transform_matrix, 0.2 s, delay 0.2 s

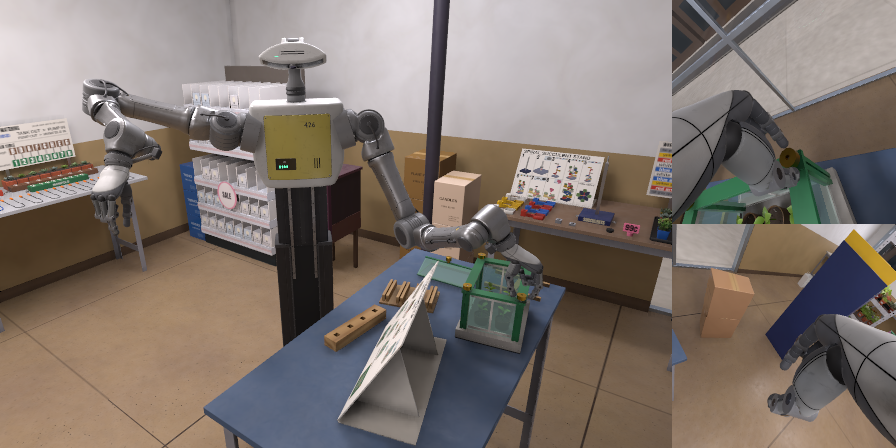R 521 -454 440, 0 0 -100, 98 -21 0, 21, tips 14 24 134, 17 77 136, 7 47 80, -11 43 71. L 556 606 188, -1 1 -100, -37 -93 0, 17, tips 15 -27 134, 16 -74 135, 7 -47 80, -11 -43 72. Base. Camera 1614 0 851, -93 7 -37, 9 100 -2
right matrix: 0.210 0.978 0.004 0.521 0.978 -0.210 -0.002 -0.454 -0.001 0.004 -1.000 0.440; gripper: 0.021; thumb: 0.014 0.024 0.134; index: 0.017 0.077 0.136; middle: 0.007 0.047 0.080; ring: -0.011 0.043 0.071
left matrix: 0.928 -0.372 -0.006 0.556 -0.372 -0.928 0.007 0.606 -0.008 -0.005 -1.000 0.188; gripper: 0.017; thumb: 0.015 -0.027 0.134; index: 0.016 -0.074 0.135; middle: 0.007 -0.047 0.080; ring: -0.011 -0.043 0.072
base: 0.000 0.000 0.000

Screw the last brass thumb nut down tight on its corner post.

right matrix: 0.211 0.978 0.003 0.521 0.978 -0.210 -0.004 -0.454 -0.003 0.004 -1.000 0.440; index: 0.016 0.077 0.135
left matrix: 0.916 -0.400 -0.007 0.554 -0.400 -0.916 0.008 0.606 -0.010 -0.004 -1.000 0.185; gripper: 0.010; thumb: 0.015 -0.030 0.135; index: 0.016 -0.067 0.135; middle: 0.006 -0.047 0.080
